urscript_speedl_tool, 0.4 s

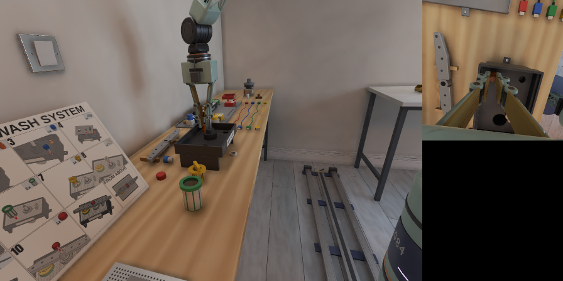R -47 258 825, 0 100 0, 95 0 -31, 15. Base. Camera 1162, -3 39 92, 100 7 0

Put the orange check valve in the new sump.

speedl(in_tool([-0.001, 0.000, 0.025, 0.00, 0.00, 0.00]), a=5)
rq_move(239)
set_base([0.000, 0.000, 0.000])
